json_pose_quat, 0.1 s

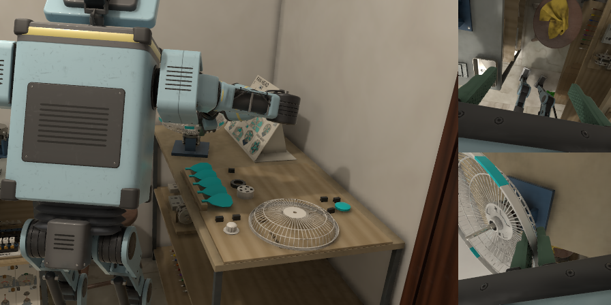R 508 -279 130, 56 22 -80, -72 -33 -60, 9. L 460 221 242, 0 0 -100, 26 -97 0, 110. Base. Camera -1245 -388 754, 93 0 -37, 2 -100 7
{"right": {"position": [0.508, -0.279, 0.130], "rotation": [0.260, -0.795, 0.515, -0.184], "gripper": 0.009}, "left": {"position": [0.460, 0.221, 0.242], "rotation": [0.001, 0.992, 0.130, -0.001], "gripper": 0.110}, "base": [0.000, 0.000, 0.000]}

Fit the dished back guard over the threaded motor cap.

{"right": {"position": [0.508, -0.279, 0.131], "rotation": [0.261, -0.795, 0.515, -0.185], "gripper": 0.000}, "left": {"position": [0.460, 0.221, 0.243]}}
